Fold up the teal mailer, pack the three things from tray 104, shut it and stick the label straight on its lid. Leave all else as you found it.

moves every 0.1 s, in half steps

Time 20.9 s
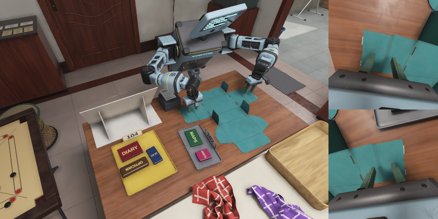C547 R537721451509600503408510463044e468676491 L644720495491599496408490463044e690667563

R427534492500500504500 L556534546504500496500
R464530495 L529530521503500496500
R488532499 L510532506
R497532499 L503530501
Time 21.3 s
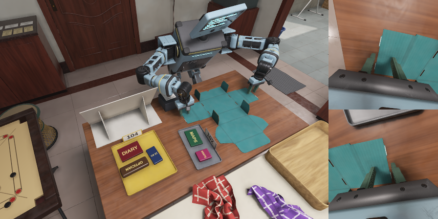C547 R527729450507600503408508463044e461679494 L652727502493600497408493463044e695670570

R500520500498500501500 L500520500
L500508500
hold
hold
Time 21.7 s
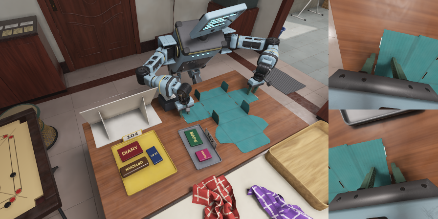C547 R527730450506600502408507462044e461680494 L652729502494600497408493463044e695671570

R505506502 L497504499
R508504503 L496504496
R511502504 L493502495
R513502504 L488502495
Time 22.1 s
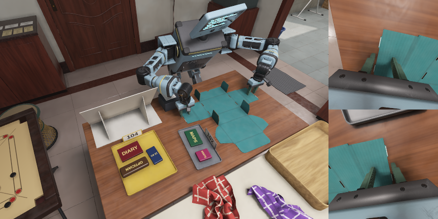C547 R528730451506600502408506462044e462680494 L651729501494600498408494462045e694671569

R513502504 L486502494
R513502504 L486500494499502503500
R511496504 L488494495
R508486503 L493486495
